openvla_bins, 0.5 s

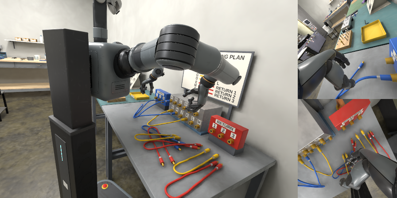R 199 13 753, -66 24 71, 28 96 -6, 48, tips 17 14 123, 26 79 124, 6 79 125, -13 40 67. L -15 -52 1198, -3 96 28, 86 17 -48, 48, tips 17 -15 123, 26 -78 125, 6 -79 124, -13 -40 66. Base. Camera 1279, 8 -95 -30

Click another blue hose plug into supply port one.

128 128 128 128 128 128 128 128 128 128 128 128 128 128 128 128 128 128 128 99 161 171 134 66 115 127 128 128 128 128 128 128 128 128 128 128 128 128 128 128 128
